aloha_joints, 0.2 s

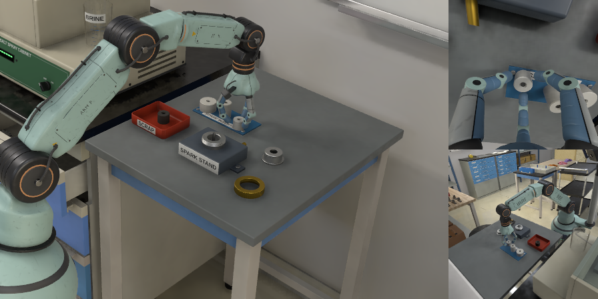R joints 13 33 62 3 75 -84, 578 -130 34, 0 0 -100, 34 94 0, 43, tips 0 -30 147, 26 15 147, -25 15 146. Torso joints 163. Base. Camera -867 -1190 1058, 67 51 -53, 64 -77 6
[0.225, 0.575, 1.076, 0.044, 1.301, -1.461, 0.30, 0.000, -0.030, 0.147, 0.026, 0.015, 0.147, -0.025, 0.015, 0.146, 0.163, 0.000, 0.000, 0.000]

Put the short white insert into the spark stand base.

[0.225, 0.575, 1.076, 0.044, 1.300, -1.461, 0.28, 0.000, -0.026, 0.147, 0.023, 0.013, 0.147, -0.024, 0.013, 0.146, 0.163, 0.000, 0.000, 0.000]
